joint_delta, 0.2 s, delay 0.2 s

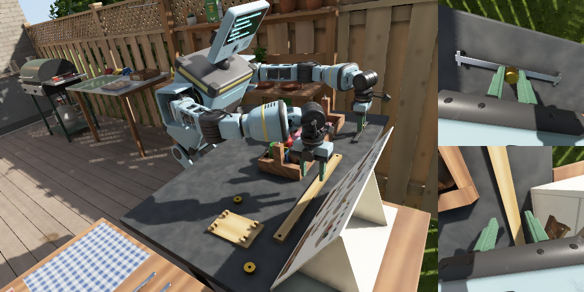R joints 125 28 -87 56 90 -94 -62, 671 -264 875, 0 0 -100, 100 -1 0, 49. L joints 121 17 -86 43 86 -91 26, 694 217 833, -1 0 -100, 1 -100 0, 23. Torso joints 317. Base. Camera 966 -983 1425, -61 64 -47, 77 62 -17

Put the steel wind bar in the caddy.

R500501500501500500501500 L522507509526499473498477
